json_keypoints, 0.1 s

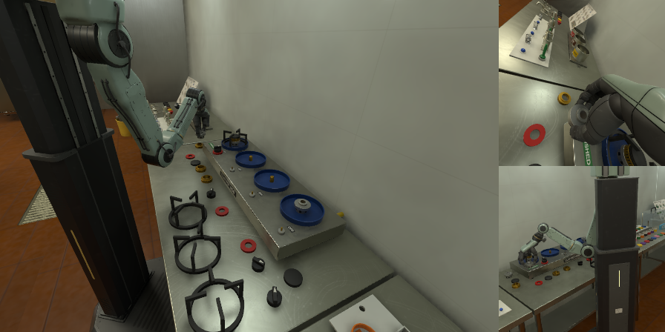R 123 543 143, -1 1 -100, -11 99 1, 46, tips 20 23 148, 32 88 150, 8 89 150, -14 51 67. Base. Camera 579 -609 603, -12 87 -48, 99 16 4
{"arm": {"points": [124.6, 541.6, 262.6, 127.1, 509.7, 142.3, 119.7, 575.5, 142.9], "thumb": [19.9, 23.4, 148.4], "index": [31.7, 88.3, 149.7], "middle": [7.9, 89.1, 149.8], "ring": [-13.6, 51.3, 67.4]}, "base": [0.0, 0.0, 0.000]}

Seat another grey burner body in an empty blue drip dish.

{"arm": {"points": [169.4, 521.2, 281.5, 170.0, 495.4, 161.5, 168.7, 547.0, 161.5], "thumb": [21.8, 53.6, 140.5], "index": [28.9, 72.6, 145.9], "middle": [7.1, 73.3, 144.8], "ring": [-13.5, 50.5, 67.9]}}
